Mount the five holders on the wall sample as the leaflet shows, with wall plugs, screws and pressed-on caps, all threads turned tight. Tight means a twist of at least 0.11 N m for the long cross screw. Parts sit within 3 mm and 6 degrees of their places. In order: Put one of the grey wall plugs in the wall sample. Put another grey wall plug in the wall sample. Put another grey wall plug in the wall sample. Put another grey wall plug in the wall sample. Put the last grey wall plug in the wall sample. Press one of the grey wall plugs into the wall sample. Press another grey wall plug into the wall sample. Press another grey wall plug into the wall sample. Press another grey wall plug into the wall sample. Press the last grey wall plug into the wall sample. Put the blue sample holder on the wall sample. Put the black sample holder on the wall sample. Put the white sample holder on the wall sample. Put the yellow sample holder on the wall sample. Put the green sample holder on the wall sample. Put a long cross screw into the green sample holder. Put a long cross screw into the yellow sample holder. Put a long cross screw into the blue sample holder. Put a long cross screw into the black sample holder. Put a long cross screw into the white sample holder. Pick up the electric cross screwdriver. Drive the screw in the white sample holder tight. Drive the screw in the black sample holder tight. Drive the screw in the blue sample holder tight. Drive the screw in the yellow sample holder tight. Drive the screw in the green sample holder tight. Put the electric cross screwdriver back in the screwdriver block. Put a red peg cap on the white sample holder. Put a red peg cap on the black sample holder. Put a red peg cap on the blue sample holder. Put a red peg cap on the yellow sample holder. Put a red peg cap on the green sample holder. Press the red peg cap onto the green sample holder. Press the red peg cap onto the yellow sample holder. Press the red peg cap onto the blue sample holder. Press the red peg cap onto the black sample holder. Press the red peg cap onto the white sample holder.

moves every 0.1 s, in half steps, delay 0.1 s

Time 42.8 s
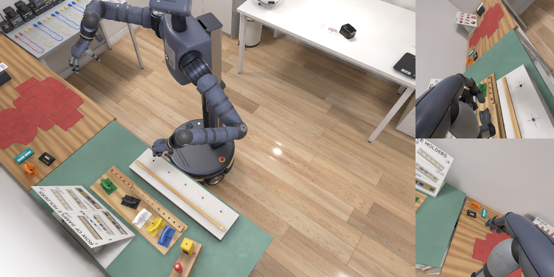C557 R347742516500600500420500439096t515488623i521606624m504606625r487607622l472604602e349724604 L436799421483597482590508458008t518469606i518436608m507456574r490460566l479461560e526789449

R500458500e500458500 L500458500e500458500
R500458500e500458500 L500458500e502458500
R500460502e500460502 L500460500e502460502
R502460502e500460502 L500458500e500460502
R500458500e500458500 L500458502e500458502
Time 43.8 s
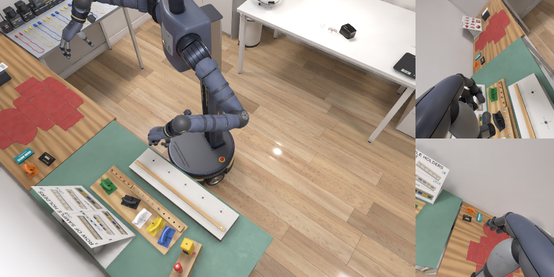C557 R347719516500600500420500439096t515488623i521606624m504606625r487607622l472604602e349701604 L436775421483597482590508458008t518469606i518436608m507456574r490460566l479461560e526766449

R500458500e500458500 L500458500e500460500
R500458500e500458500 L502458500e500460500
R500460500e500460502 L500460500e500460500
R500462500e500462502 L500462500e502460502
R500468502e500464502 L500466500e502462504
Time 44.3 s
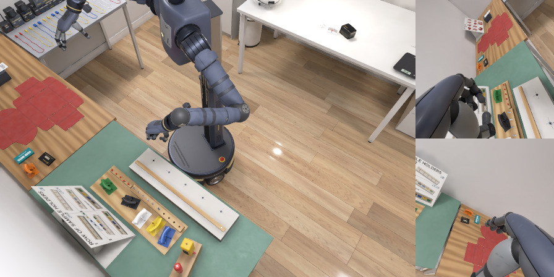C557 R347707516500600500421500439096t515488623i521606624m504606625r487607622l472604602e349689604 L436764421483597482590508458008t518469606i518436608m507456574r490460566l479461560e526754449

R500474502e500470504 L500474500e502468506
R500482500e500480502 L500482502e502478504
R502490500 L500490502
hold
hold
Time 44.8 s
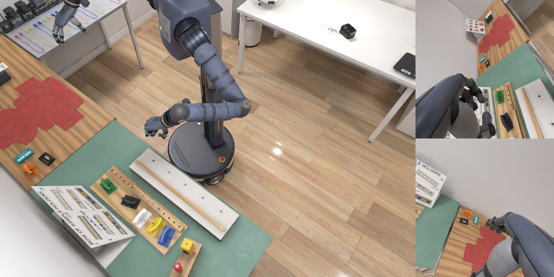C557 R347703516500600500420500439096t515488623i521606624m504606625r487607622l472604602e349685605 L436760422483597482590508458008t518469606i518436608m507456574r490460566l479461560e527749450

hold
hold
L500486496
L498480488
L495514470500494500500
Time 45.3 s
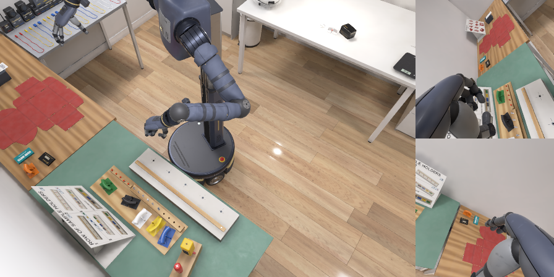C557 R347703516500600500420500439096t515488623i521606624m504606625r487607622l472604602e349685605 L436758420483597482590508458008t518469606i518436608m507456574r490460566l479461560e526748448

L491558452498486500500
L487588444498480498500
L487600442498474498500
L487604442498470498500
L487604442498468498500
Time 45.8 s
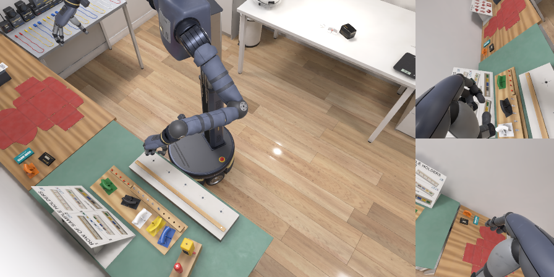C557 R347703516500600500420500439096t515488623i521606624m504606625r487607622l472604602e349685605 L433781405489597479597506477008t518469606i518436608m507456574r490460566l479461560e523754451

L487604442498464498500
L487604440496462496500
L487604440496462496500
L487606440498464498500e442540517
L485606442498466498500
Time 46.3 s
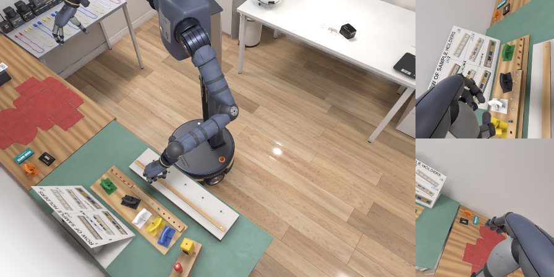C557 R347703516500600500420500439096t515488623i521606624m504606625r487607622l472604602e349685605 L430813387501597477599502514008t518469606i518436608m507456574r490460566l479461560e511763454

L485604442498466498500
L487604442498470498500
L487606446498474498500
L491598460498482498500
L495582478498490498500
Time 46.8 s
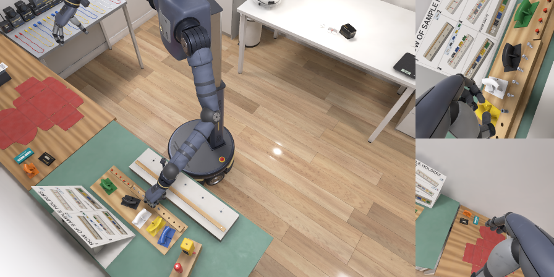C557 R347703516500600500420500439096t515488623i521606624m504606625r487607622l472604602e349685605 L428838374508597478594500535008t518469606i518436608m507456574r490460566l479461560e491768452

L496550490498494500500
L498520498
L500504500
hold
hold
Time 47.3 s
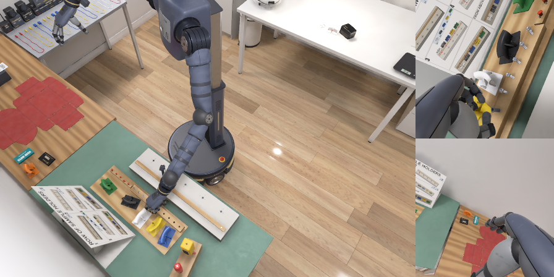C557 R347703516500600500420500439096t515488623i521606624m504606625r487607622l472604602e349685605 L427845372509597477593500538008t518469606i518436608m507456574r490460566l479461560e486768451

hold
L500514500
L500528500
L500534500
L500532498
L500520500500498498500
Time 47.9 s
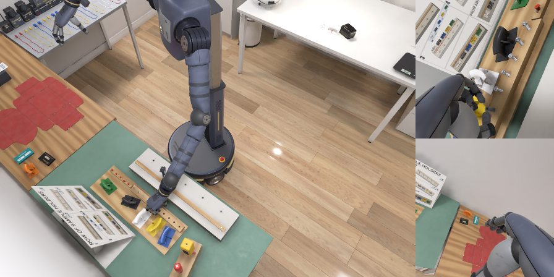C557 R347703516500600500420500439096t515488623i521606624m504606625r487607622l472604602e349685605 L427852372509597477593500538008t518469606i518436608m507456574r490460566l479461560e481767450

hold
hold
hold
Lt499495500i500505500
hold
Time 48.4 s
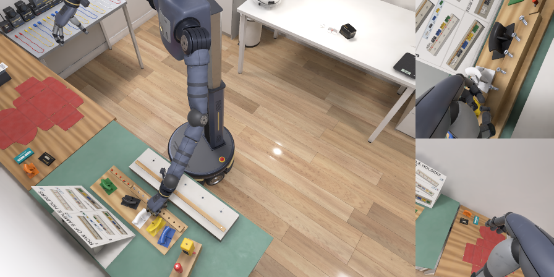C557 R347703516500600500420500439096t515488623i521606624m504606625r487607622l472604602e349685605 L427853372510597478592500539007t518469606i518437608m507456574r490460566l479461560e480767450

Li501505500
Li501506499
hold
Lt500499500i500505500
Lt501502500i500501500
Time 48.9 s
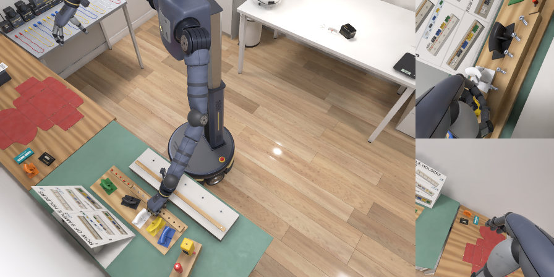C557 R347703516500600500420500439096t515488623i521606624m504606625r487607622l472604602e349685605 L427853372510597478592499539000t517465606i519444608m507456574r490460566l479461560e480767450

Lt501499499i500502499m500500499r500500499l500500499
Lt501498498i501502498m500500497r500500497l501500497
Lt500496498i500503498
L500496500m500500497r500500497
L500490500i500503499m500500497r500500497l500500497
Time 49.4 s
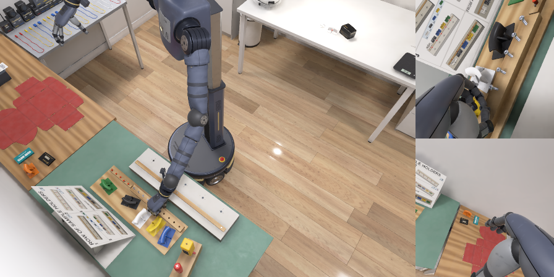C557 R347703516500600500420500439096t515488623i521606624m504606625r487607622l472604602e349685605 L427852372510597478592499539000t518464605i519446607m507456571r490460563l479461557e480767450

L502484500m500500497
L502478500m500500497r500500497
L500468498m500500497r500499498l500499498
L500460500
L500466500
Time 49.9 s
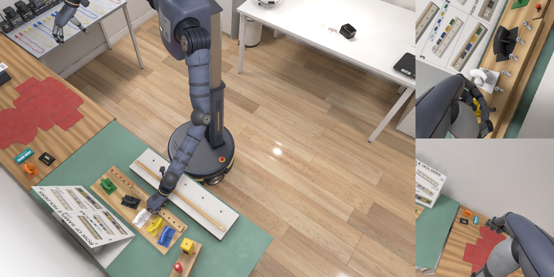C557 R347703516500600500420500439096t515488623i521606624m504606625r487607622l472604602e349685605 L427846372510597477592500539000t517464606i519446608m507456567r491460559l479460554e486767451

L500484500t500497499r499499499l500499499
hold
hold
hold
hold
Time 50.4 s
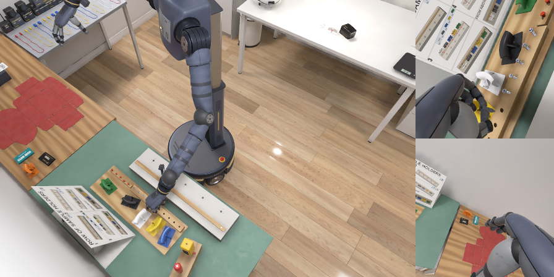C557 R347703516500600500420500439096t515488623i521606624m504606625r487607622l472604602e349685605 L427843372510597478592499539000t517464606i519446608m507456566r490458558l478459553e487767451

L500474512500502502500
L497450526500504502500
L491452556500506502500e541518539
L486464586502510502500
L481476608502514504500
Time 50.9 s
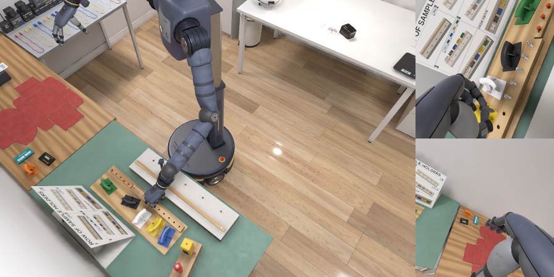C557 R347703516500600500420500439096t515488623i521606624m504606625r487607622l472604602e349685605 L426835381508597477594501535000t517464606i519446608m507456566r490458558l478459553e496771459

L479484618502516506500
L479492624504518506500
L479494624504518504500
L479498624504518504500e524512563
L479502620504518506500e520510563
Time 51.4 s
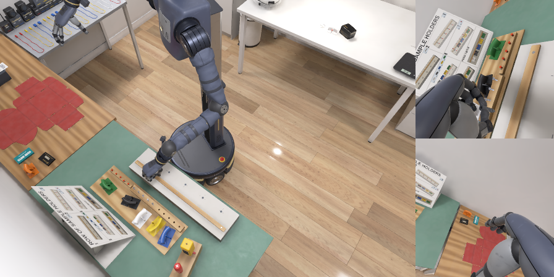C557 R347703516500600500420501439096t515488623i521606624m504606625r487607622l472604602e349685605 L420831414500598478598505520000t517464606i519446608m507456566r490458558l478459553e507775476

L479510610504514504500
L482520594504510502500
L488538564502508502500
L493548534
L498534514502502500500
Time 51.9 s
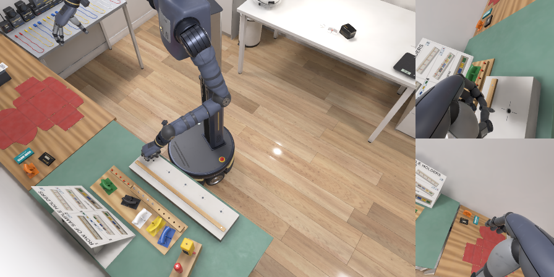C557 R347703517500600500420500439096t515488623i521606624m504606625r487607622l472604602e349685605 L415838439495598481599507509000t517464606i519446608m507456566r490458558l478459553e508777488

hold
hold
hold
L502508500
L502516500502500502500
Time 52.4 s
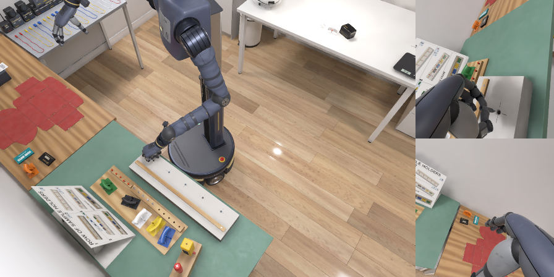C557 R347703516500600500420500439096t515488623i521606624m504606625r487607622l472604602e349685605 L415840439494598481599507509000t517464606i519446608m507456566r490458558l478459553e508777487

L500516500i501504498
L500512500
L500512500
L500514500
L500516500
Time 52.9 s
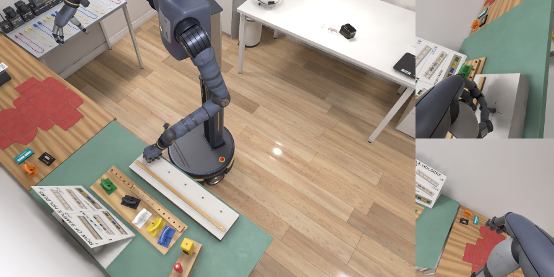C557 R347703516500600500420500439096t515488623i521606624m504606625r487607622l472604602e349685605 L415844439494598482599508509000t517464606i519446607m507456566r490458558l478459553e507777486

L500516500
L500510500
hold
hold
hold
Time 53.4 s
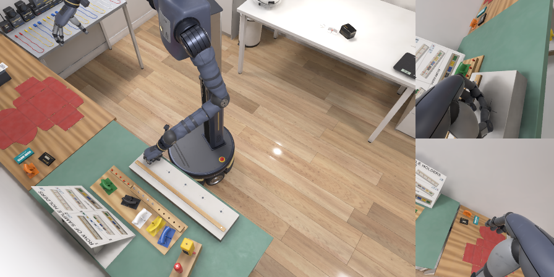C557 R347703516500600500420500439096t515488623i521606624m504606625r487607622l472604602e349685605 L415847439494598482599508509000t517464606i519446607m507456566r490458558l478459553e507777486

Lt500499500i500502499
Lt500500499i500501500
Lt500501500i500498500
Lt500503500i500497500
Lt500504500i500496499
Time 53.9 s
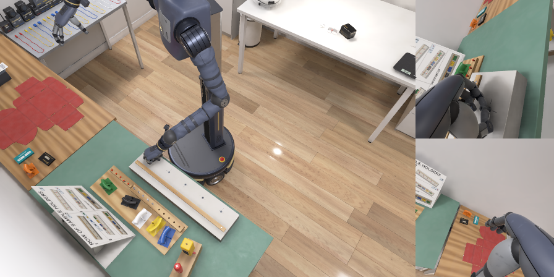C557 R347703516500600500420500439096t515488623i521606624m504606625r487607622l472604602e349685605 L415847439494598482599508509000t517466606i519444608m507456566r490458558l478459553e507777486

Lt500506500i499492500m500500502r500500502l500500502
Lt500502500m500500505l500501504
Lm500500506
L500494500m499500505r500500502l500500503
L500482500m499500504r500500502l500500502
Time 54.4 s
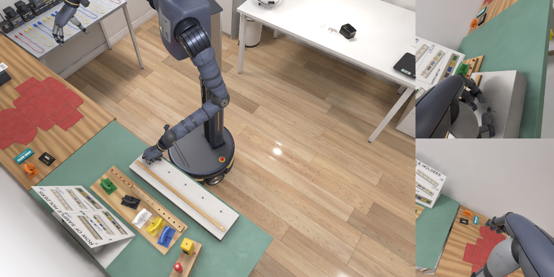C557 R347703516500600500420500439096t515488623i521606624m504606625r487607622l472604602e349685605 L415847439494598482599508509008t517470606i518437608m507456571r490459561l478460556e507777486

L500472500
L500464500r500500502l501500501e504500510
L500470500r500500502l501500501
L500486502r500500502
Lr500500502
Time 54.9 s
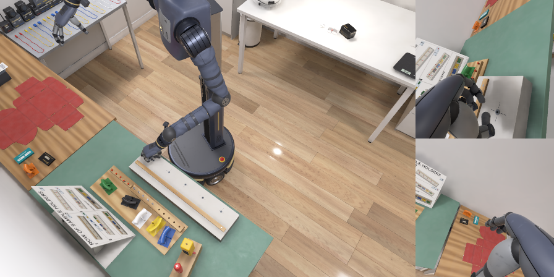C557 R347703516500600500420500439096t515488623i521606624m504606625r487607622l472604602e349685605 L415839439493598482599508509008t517469606i518436608m506457574r490459564l479460558e508776488

Ll500501501
Lr500501501
Lt504499502i499497502m500500501
Lt524487503i498479509m500498517r500501507l500500501
Lt542470496i501449507m498474544r499494532l500501513
Lt544453482i506436495m497422545r495454553l493479540
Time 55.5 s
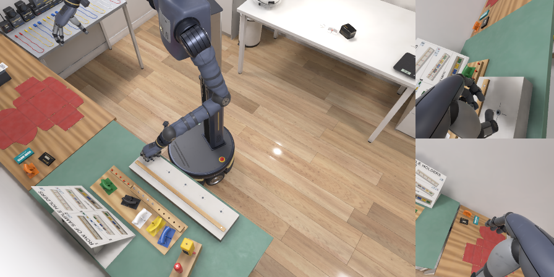C557 R347703516500600500420500439096t515488623i521606624m504606625r487607622l472604602e349685605 L415839439494598482599508509010t540459610i516414618m505454594r490461576l478462562e508776488

Lt524445470i507443480m499394510r493402529l482436538
Lt499452468i508469481r494408504l482421514
Lt489470480i505488489l486437488
Lt493489491i502501501m500493493r500487491l496478488
Lt497506505i495523519m499519513r500506504l499494495
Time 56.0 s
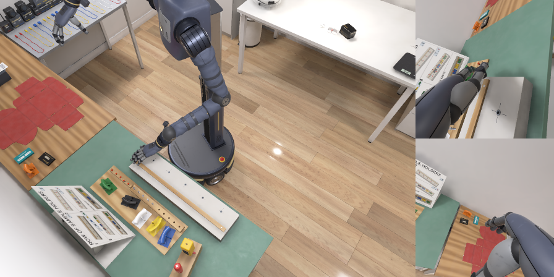C557 R347703516500600500420500439096t515488623i521606624m504606625r487607622l472604602e349685605 L415839439494598482599508509029t560397574i526358599m504349605r483362604l459381590e508776488

Lt494522513i491556530m499568519r502545517l503521512
Lt482535514i492581523m501599489r505586496l511558507
Lt467542504i497569508m503581459r507585460l517576479
Lt465542497i500541498m502541452r506552451l513556458
Lt468542496i500513498l509521461
